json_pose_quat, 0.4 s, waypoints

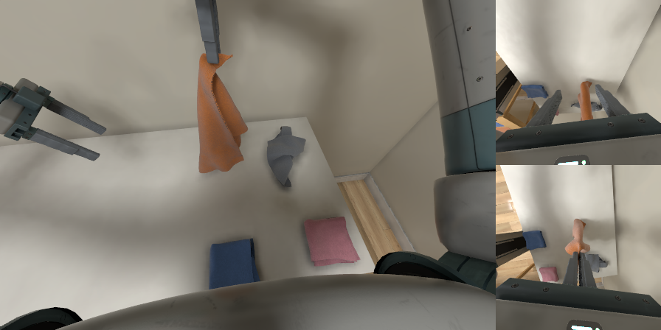R 556 4 1285, 0 0 -100, 95 -32 0, 5. L 521 339 1103, 3 -51 -86, 99 10 -2, 85. Base. Head -8 55. Camera 127 -7 1488, 56 -8 -82, -14 -99 0
{"right": {"position": [0.556, 0.004, 1.285], "rotation": [0.002, 0.811, 0.585, 0.000], "gripper": 0.005}, "left": {"position": [0.521, 0.339, 1.103], "rotation": [0.190, 0.643, 0.718, -0.186], "gripper": 0.085}, "base": [0.000, 0.000, 0.000], "head": [-0.141, 0.960]}

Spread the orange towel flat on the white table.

{"right": {"position": [0.542, 0.005, 1.354], "rotation": [0.002, 0.800, 0.600, -0.001], "gripper": 0.000}, "left": {"position": [0.488, 0.350, 1.112], "rotation": [0.214, 0.672, 0.676, -0.214]}}
